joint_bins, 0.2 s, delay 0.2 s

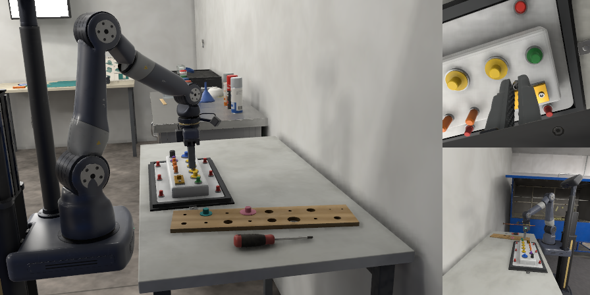R joints -31 17 102 -1 60 32, 369 185 107, 2 0 -100, -1 -100 0, 8. Torso joints 461. Base. Camera 237 -1196 531, 16 95 -26, 99 -17 -3

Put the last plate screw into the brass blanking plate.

122 129 132 128 122 134 1 128 128 128 128
